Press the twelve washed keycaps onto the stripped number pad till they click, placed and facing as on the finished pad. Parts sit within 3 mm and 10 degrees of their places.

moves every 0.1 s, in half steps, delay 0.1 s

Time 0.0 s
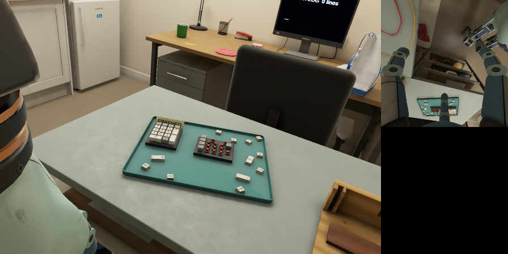C529 R482552271500600500426500567142t500418647i571541647m429541647e404460296

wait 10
B500500502
B500498506
B500497512
B500495518
B499494524
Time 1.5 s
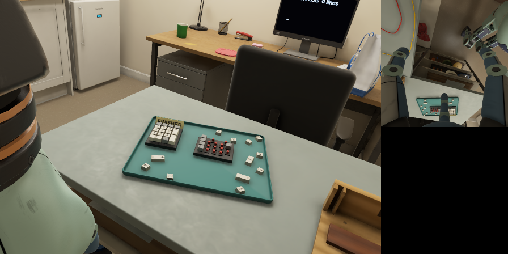C529 R482552273500600500425500566142t500418647i571541647m429541647e404460296

B499492530
B500491536
B500489541
B500488546
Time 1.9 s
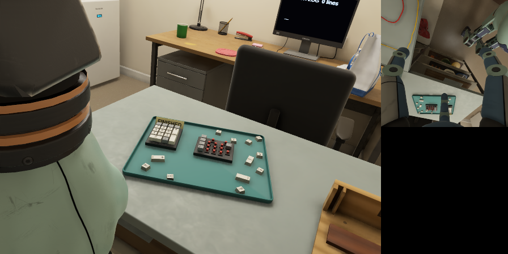C529 R486552279500600500419500559142t500418647i571541647m429541647e406460296

B500487551
B499486556
B499484560
B500483564
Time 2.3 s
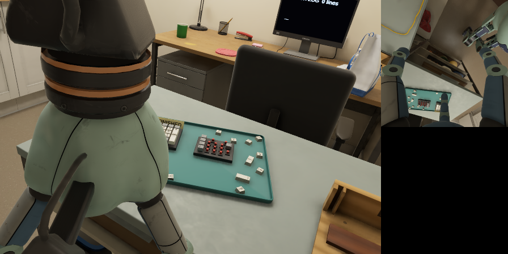C529 R492552292500600500411500546142t500418647i571541647m429541647e410460296

B500482570
B500482572
B500481575
B500479578
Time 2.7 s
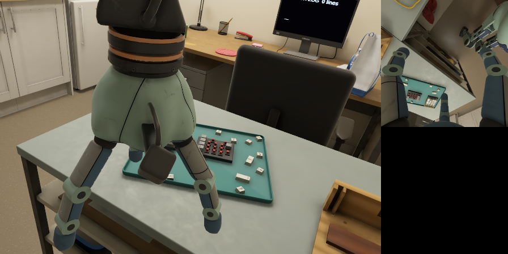C529 R496552310500600500404500527142t500418647i571541647m429541647e415460297

B500479581
B500479582
B500479583
B500478584
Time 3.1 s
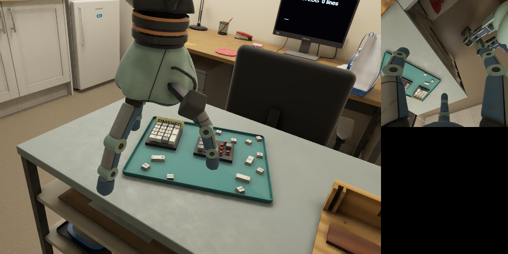C529 R496552331500600500400500502142t500418647i571541647m429541647e421460299

B500478585
B500478586
B500478585
B500478584
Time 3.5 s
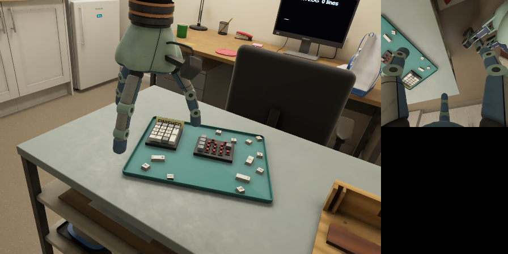C529 R490552353500600500403500477142t500418647i571541647m429541647e426460303

B500478585
B500479581
B500479579
B500480578
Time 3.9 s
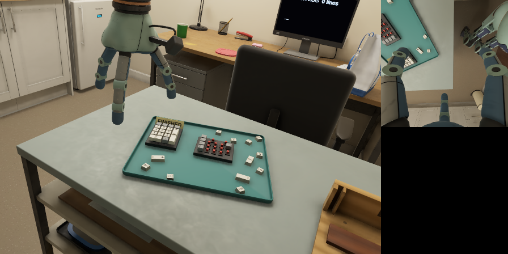C529 R480552373500600500412500453142t500418647i571541647m429541647e430460308

B500481576
B500481573
B500482568
B500483565
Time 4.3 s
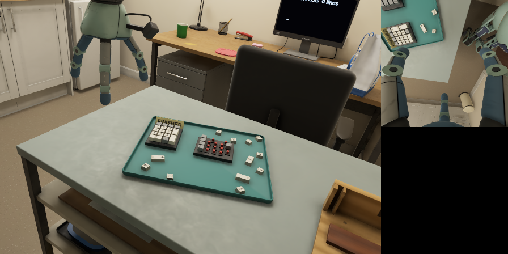C529 R466552388500600500425500434142t500418647i571541647m429541647e432460314

B500485560
B500486557
B499487550
B499488546
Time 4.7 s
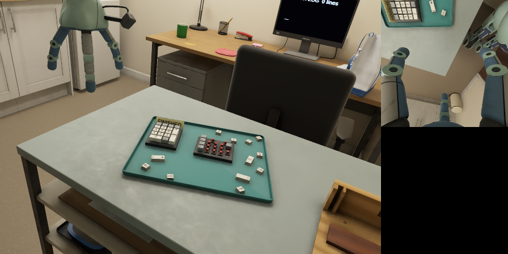C529 R452552398500600500438500421142t500418647i571541647m429541647e433460318

B500489541
B500491535
B500492530
B499494524
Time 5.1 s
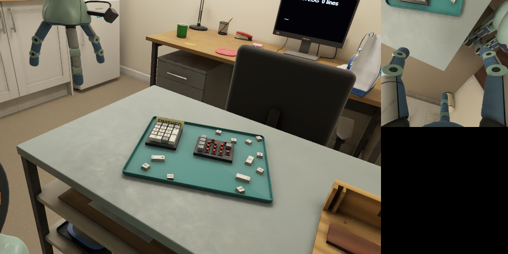C529 R442552403500600500449500414142t500418647i571541647m429541647e433460321

B499496517
B500497512
hold
hold
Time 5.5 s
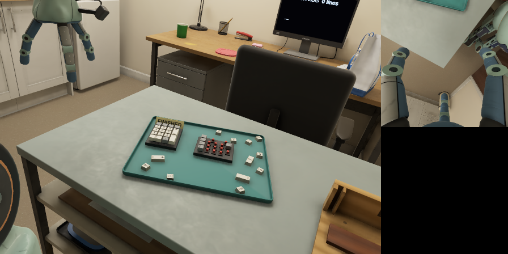C529 R437552404500600500454500411142t500418647i571541647m429541647e433460323

hold
hold
hold
R509500500500514500500t500502500i498499500m502499500
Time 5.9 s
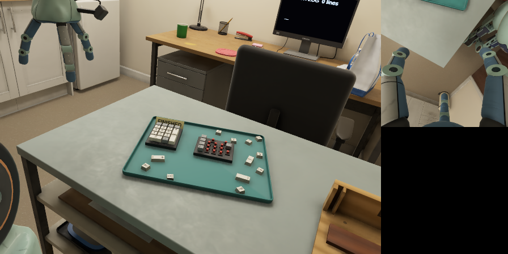C529 R437552404500600500454500411142t500418647i571541647m429541647e433460323

R522500499500530500500t500512500i490494500m510494500
R535500500500548500500i490494500m510494500
R544500500500562500500t500510499i491495499m509495499
R552500499500574500500t500507499i491495499m509495499
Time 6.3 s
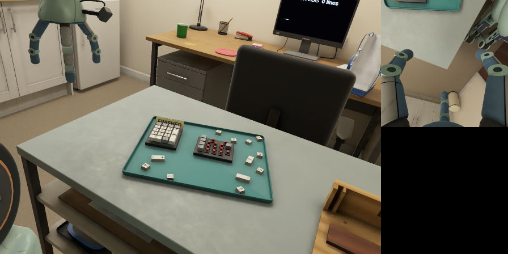C529 R442552404500600500436500423128t500428647i562536647m438536647e434460323

R557502496500582500500t500506500i490495500m510495500
R560512493500586500500t500506500i489494500m511494500
R560524491499586498500t500506500i489494500m511494500
R559538489499586498500t500507500i490494500m510494500
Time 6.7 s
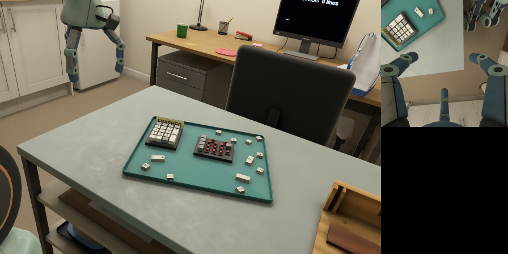C529 R454553403499600501404499473106t500436647i552530647m448530647e436460324

R559550489499586498500t500508500i490494500m510494500
R558562488500586500500t500508500i490494496m510494496
R557574486500586500500t500509500i490494492m510494492
R555580482499586498500t500509500i488493487m512493487
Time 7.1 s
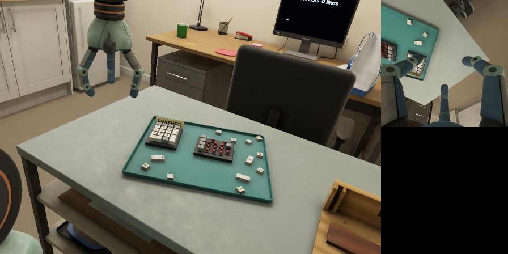C529 R466564401500600500407500537082t500445646i539523646m461523646e440461329

R556584479499588498500t500510498i490494490m511494490
R555584480500586500500t500512493i490494494m510494494
R552582479500584500500t500512490i491495498m509495498
R548574479501578497500t500512489i494497499m506497499
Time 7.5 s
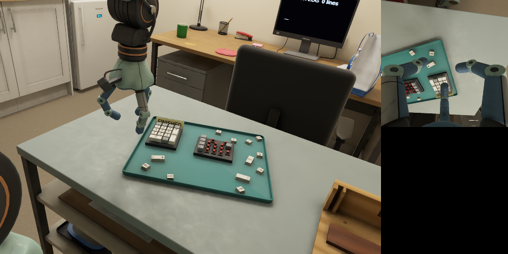C529 R479582396499600500449500586052t500458644i526515634m474515634e446465338

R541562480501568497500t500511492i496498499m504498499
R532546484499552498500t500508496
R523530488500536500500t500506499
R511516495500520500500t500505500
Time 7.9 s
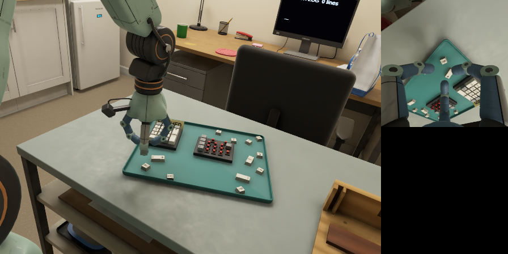C529 R488596392500600500498500600034t500472633i520512633m480512633e453469345

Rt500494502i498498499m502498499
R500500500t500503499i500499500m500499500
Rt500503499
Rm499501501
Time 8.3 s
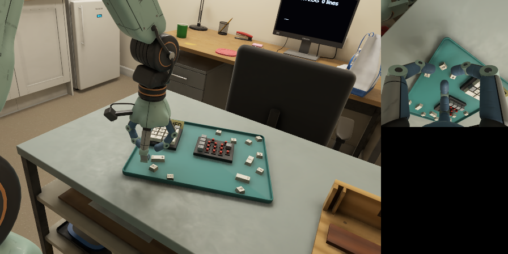C529 R489598391500600500507500600032t500472634i519511632m481511632e454470347

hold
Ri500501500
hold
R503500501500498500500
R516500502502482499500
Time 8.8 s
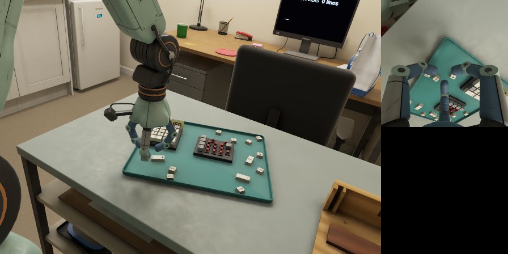C529 R489598391500600500506500600029t500477632i519511632m480511633e454470347

R533504505500462500500
R554520509500440500500
R568536511500426500500
R561544510500434500500
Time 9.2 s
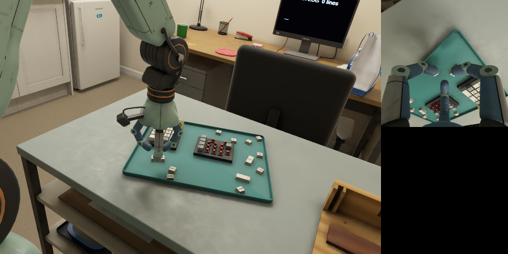C529 R496600392500600500480500598029t500477632i519511632m480511633e459472349

R543538507502450499500
R521522504501472497500
R507506501
hold
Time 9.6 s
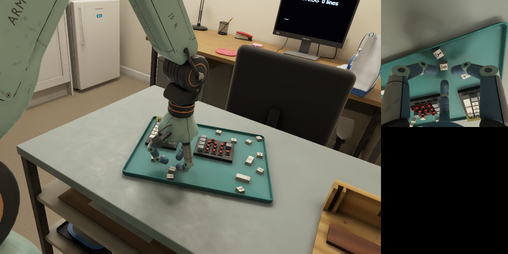C529 R506607394500600500445500584029t500477632i519511632m480511633e467478354

R500500500
hold
hold
R500508500
R500518500
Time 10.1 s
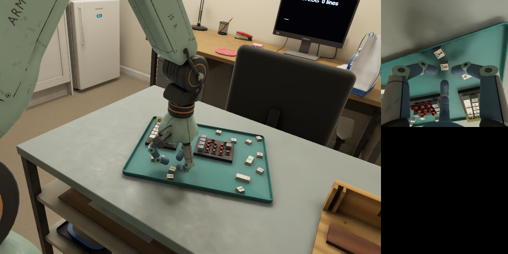C529 R506607394500600500445500584029t500477632i519511632m480511633e467478355

R500518500
R500510500
R500504500
R500502500
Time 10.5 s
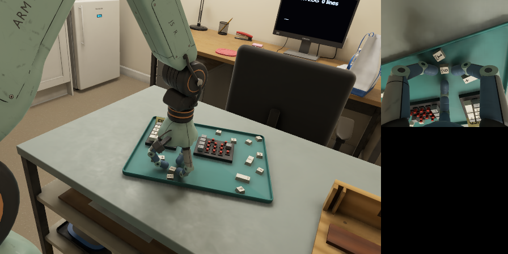C529 R506610394500600500445500584029t500477632i519511632m480511633e468479356

hold
hold
Rt500505500i496497500m505497500
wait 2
Rt500504500i496498500m505497499
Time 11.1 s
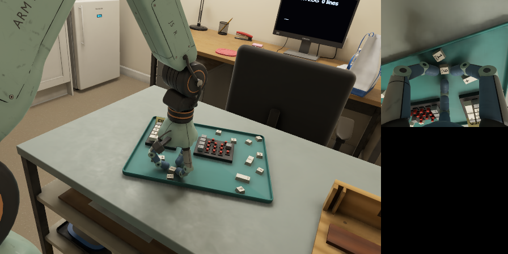C529 R506611394500600500445500584023t500481632i517510632m483510633e468479356

Ri496498500
Rt500501500i499499500m503498500
Rt500500499i498498498m501499499
hold
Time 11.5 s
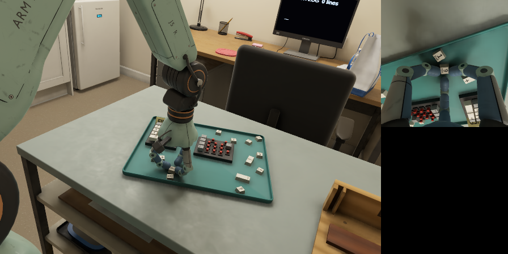C529 R506610394500600500445500584016t500483633i515509633m488507632e468479356

R500500500
R500492500i499499499
R503482503
R515474520501494502500t500502499i498498500m501500500
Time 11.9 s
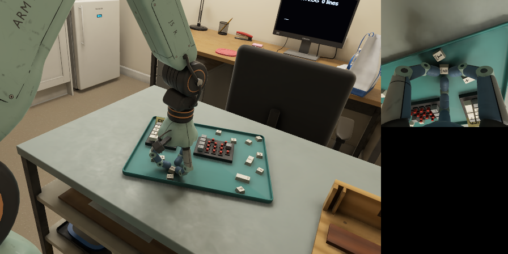C529 R506610394500600500445500584016t500482633i514508632m488507632e468479356

R531470541501490502500
R551470567500484500500
R565470587500480500500
R570480594500480500500
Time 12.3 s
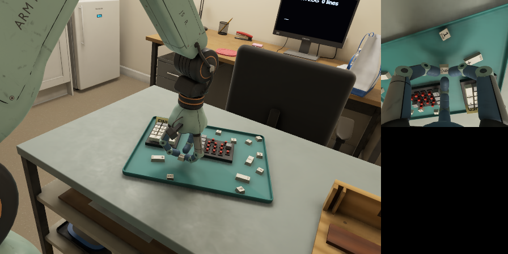C529 R513603402500600500439500579015t500482633i514509633m489507631e470480357

R569496592500480500500
R557508575500482500500
R541512554502486499500
R521508528
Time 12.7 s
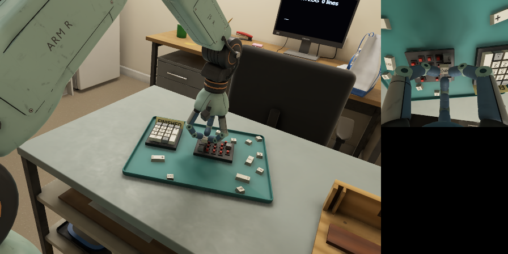C529 R527602421499600499428500570015t500482633i514509633m489507631e480493365

hold
hold
hold
hold
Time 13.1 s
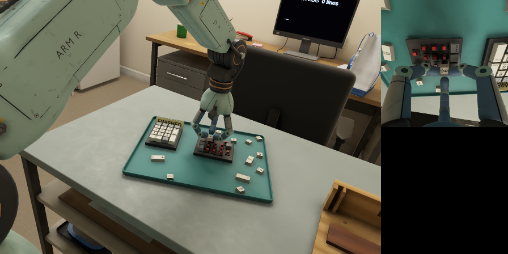C529 R530603424500600500426500567015t500482633i514509633m489507631e482497367

R500506500503502501500
R499512503505502502500
R499512503
R500508500503500501500
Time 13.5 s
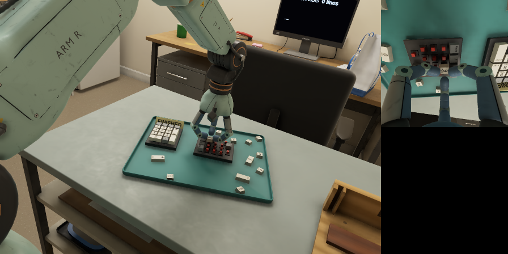C529 R530604425499600502427498568015t500482633i514509633m489507631e482497367

R499504498501500502500
R500502500
hold
hold
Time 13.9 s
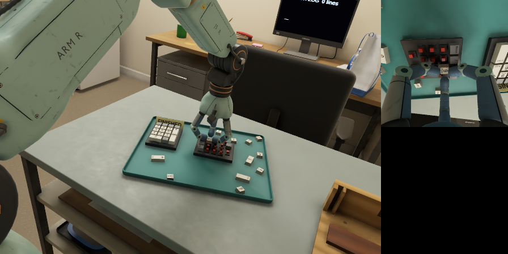C529 R530605425498600503427497568015t500482633i514509633m489507631e483497367

hold
R500500500500498500500t500501500i500499500
Rt500499500i501501500m499501500
Rt500496500i503502500m497502500
Rt500494500i505503500m495503500
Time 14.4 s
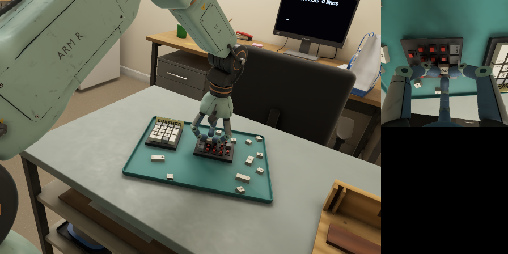C529 R530605425498600503426497567015t500482633i514509633m489507631e483497367

R500498500t500496500i505503500m493504501
R500490500m494503501
R504480500500504500500
R522480506501512497500i501500499
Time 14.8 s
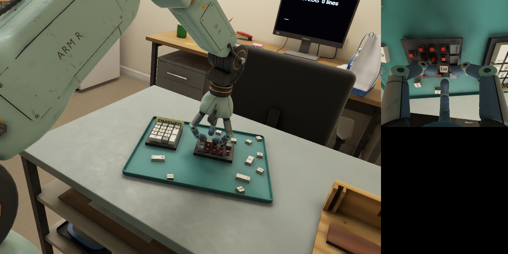C529 R530604425498600503426497567027t500477633i519512633m483510632e483497367

R544486516505520496500
R570494526508532492500
R591500532509540491500m499500500
R600512534512544493500
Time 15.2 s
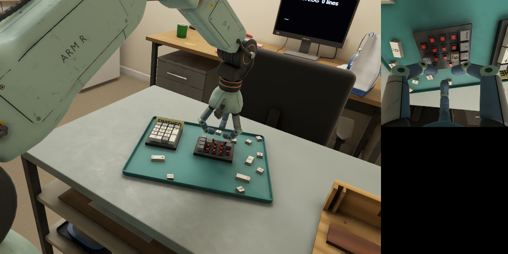C529 R539601428502600506437497578029t500477633i520512632m481511632e487499367

R598522533512544493500
R579526526510536493500
R555524521508524494500
R529514511505514496500
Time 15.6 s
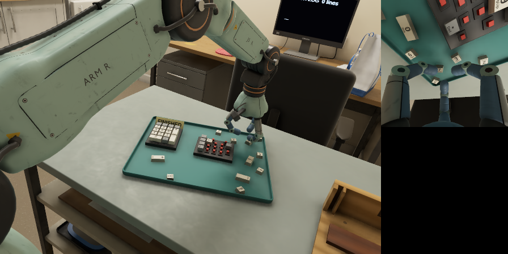C529 R560605434509599511464493593030t500477633i520512632m480511633e497513368

R511506504
R500502500502500499500
R500500500
hold
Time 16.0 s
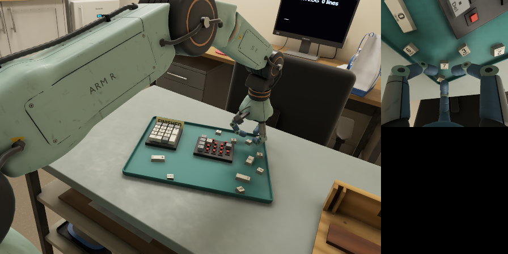C529 R563607436512599513469491595030t500477633i520512632m480511633e499517369

hold
hold
R500508500500498500500
R501516502
R501518502500498500500
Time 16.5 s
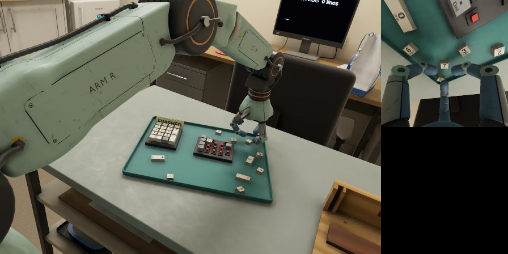C529 R564607436512598513469491595030t500477633i520512632m480511633e499517369

R500510500
R500504500
R500502500
hold
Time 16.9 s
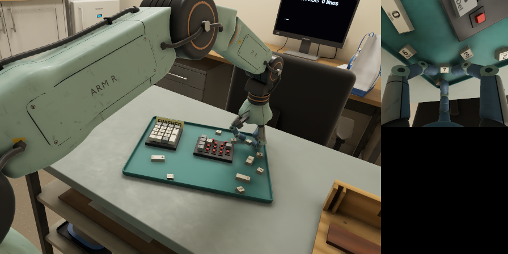C529 R564610436511598513468491594030t500477633i520512632m480511633e500519369

hold
Rt500505500i495497500m504498500
Ri492495500
Rt500505500i496497500m504498500
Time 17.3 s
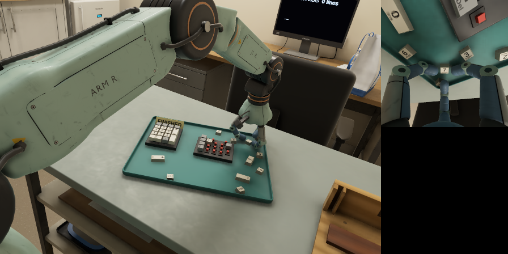C529 R564610436511598513468491594026t500479633i518511633m482510633e500519369

Rt500504500i496497500m504498500
Rt500499500i499500500m504498500
Rm501500500
R500500500t500500499i498498498m501500499
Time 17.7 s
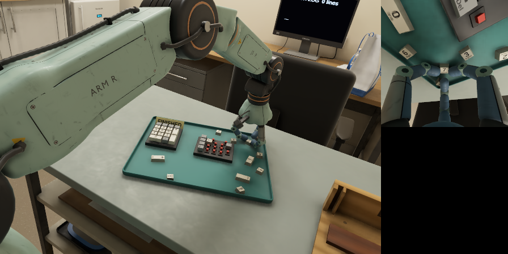C529 R564610436511598513468491594018t500482633i514508633m486508633e500519369

R500492500t500502499i497498498m501499499
R497482497500502500500
R480474485498516501500
R456468469499536503500i499498499
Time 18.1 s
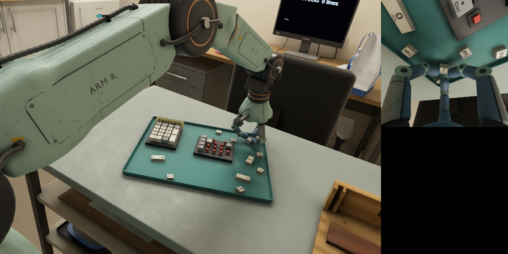C529 R563607435512598513470491595016t500482633i512509632m487507632e499517369

R428466451499558503500
R405466435497576503500
R399480429497582503500
R402494432497580503500
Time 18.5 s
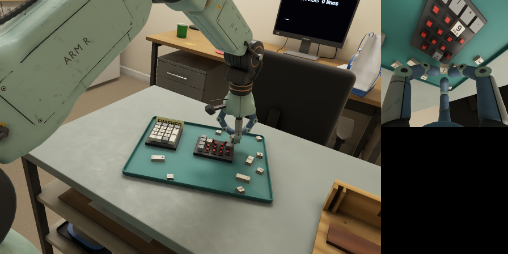C529 R546600424514599506516491598016t500482633i512509632m487507632e488499365

R418506444498566501500
R440510459497548499500
R469508479498526501500
R490504493
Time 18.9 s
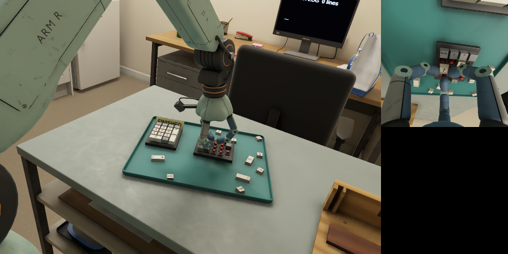C529 R531602413515599499556492582016t500482633i512509632m487507632e476488362

hold
hold
hold
R493502503493500499500
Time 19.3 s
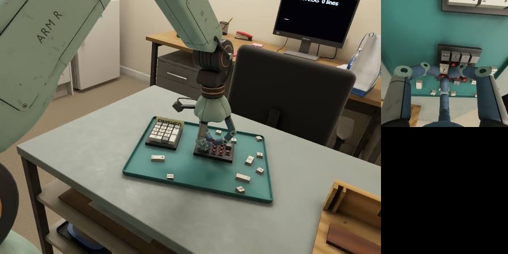C529 R530602413515599499557492582016t500482633i512509632m487507632e476487362

R489504505486502498500
R491508504
R496512502
R501512497
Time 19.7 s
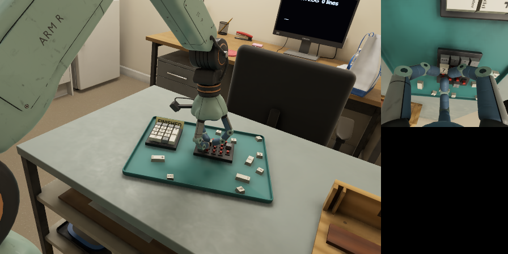C529 R529603414516598492558497582016t500482633i512509632m487507632e475489364

R502510499
R500506500
hold
hold
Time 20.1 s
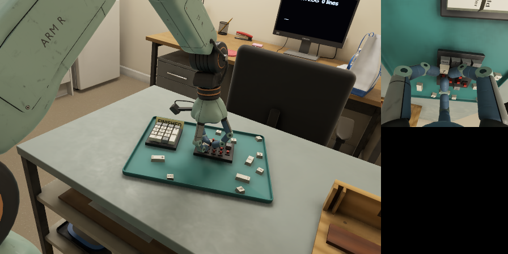C529 R529605413516598493558497582016t500482633i512509632m487507632e475490365

R500490500
R498482501
R500486500
hold
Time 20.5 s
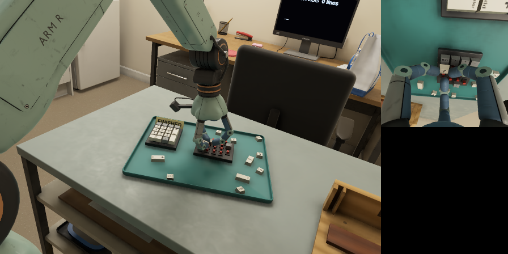C529 R529602413516599493558497582016t500482633i512509632m487507632e475489364

R500500500
hold
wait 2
R504500500505490498500
R507502501508482494500
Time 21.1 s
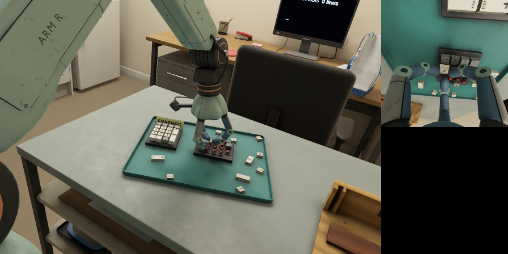C529 R529602413516598493558497582016t500482633i513509632m487507632e475489364

R504506500507488497500
R500510500
R501512502
R498510501
